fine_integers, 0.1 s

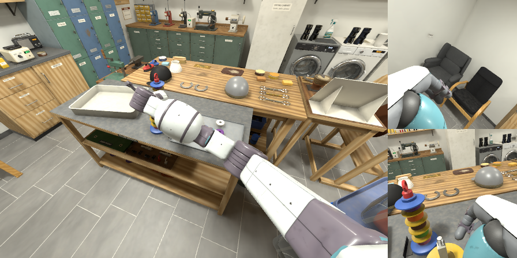R 846 193 211, 47 40 -78, 67 -74 2, 26, tips 24 26 133, 25 91 136, 9 54 93. L 498 492 619, 70 49 -52, 57 -82 0, 119, tips 21 14 152, 30 -130 154, 6 -130 154. Base. Head -2 45. Camera 159 -3 688, 71 -3 -70, -4 -100 0
84565,19266,21075,-25890,-10076,-9147,2649,2442,2564,13338,2456,9064,13556,882,5442,9277,49825,49220,61900,-23899,-7530,-13421,11900,2138,1350,15194,2994,-12957,15361,578,-13007,15449,0,0,0,-381,7787

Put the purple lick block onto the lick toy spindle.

84555,19250,21133,-25890,-10075,-9154,3241,2443,1863,14288,2256,10064,14656,883,5447,9302,49786,49204,61942,-23882,-7543,-13405,11900,2133,1348,15195,2993,-12955,15362,578,-13005,15449,-5,0,-1,-383,7786
